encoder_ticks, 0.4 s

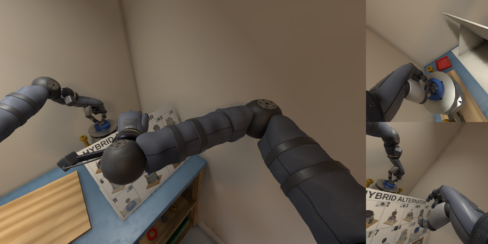R joints 93 3 -88 115 22 -105 94, 493 110 316, 57 7 -82, 81 9 58, 32, tips 15 14 124, 15 79 126, 6 44 74, -10 40 66, -21 39 59. L joints 87 42 -77 53 102 -64 -35, 705 313 225, 2 -1 -100, -75 66 -3, 2, tips 21 -35 123, 16 -60 124, 7 -45 63, -11 -43 56, -22 -42 51. Torso joints 751. Base. Camera 132 -9 617, 80 -8 -60, -10 -99 0
3110,2081,1046,3356,2304,855,3123,32,15,14,124,15,79,126,6,44,74,-10,40,66,-21,39,59,3034,2523,1173,2647,3208,1316,1653,2,21,-35,123,16,-60,124,7,-45,63,-11,-43,56,-22,-42,51,751,0,0,2048

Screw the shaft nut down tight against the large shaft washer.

3112,2080,1048,3359,2305,849,3123,32,15,14,124,15,79,126,6,44,74,-10,40,66,-21,39,59,3052,2550,1146,2725,3140,1337,1817,0,15,-32,123,16,-61,124,7,-44,67,-11,-42,60,-22,-41,54,750,0,0,2047
